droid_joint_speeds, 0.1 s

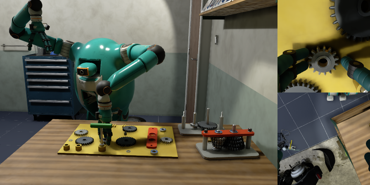R joints 107 72 -46 115 126 -115 -11, 314 -198 401, 0 0 -100, 0 100 0, 126, tips 0 -75 146, 12 74 147, -12 74 147. L joints 86 73 -96 95 -85 63 91, 468 338 25, 0 -1 -100, 61 80 -1, 50, tips 0 36 146, 12 -31 146, -12 -32 147. Torso joints 480. Base. Camera 1347 933 507, -87 -42 -24, -44 90 1

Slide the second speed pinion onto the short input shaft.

[0.01, -0.01, 0.00, -0.01, 0.00, 0.00, 0.00, 0.00, 0.000, 0.000, 0.000, 0.000, 0.000, 0.000, 0.000, 0.000, 0.000, 0.00, 0.00, 0.00, -0.01, 0.00, 0.00, -0.01, 0.64, 0.000, 0.000, 0.000, 0.000, 0.010, 0.000, 0.000, 0.010, 0.000, -0.001, 0.000, 0.000, 0.00]
